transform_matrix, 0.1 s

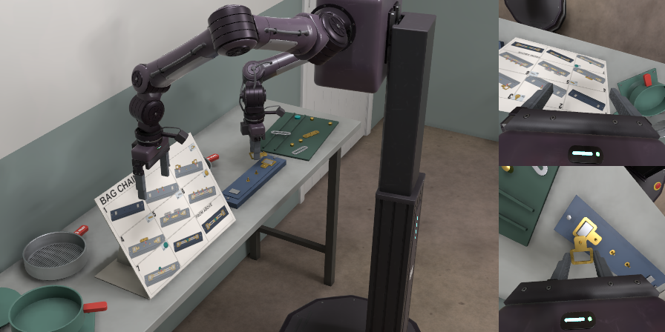R 406 -153 62, 0 0 -100, -56 83 0, 43. L 434 463 288, 0 0 -100, 0 100 0, 110. Base. Camera -409 1855 1259, 33 -80 -50, -93 -38 -2
right matrix: -0.825 -0.565 -0.003 0.406 -0.565 0.825 0.000 -0.153 0.003 0.002 -1.000 0.062; gripper: 0.043
left matrix: -1.000 0.000 -0.001 0.434 0.000 1.000 -0.002 0.463 0.001 -0.002 -1.000 0.288; gripper: 0.110
base: 0.000 0.000 0.000

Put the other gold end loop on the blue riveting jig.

right matrix: -0.721 -0.693 -0.005 0.403 -0.693 0.721 -0.003 -0.115 0.005 0.001 -1.000 0.061; gripper: 0.033
left matrix: -1.000 0.001 -0.001 0.434 0.001 1.000 -0.001 0.462 0.001 -0.001 -1.000 0.288
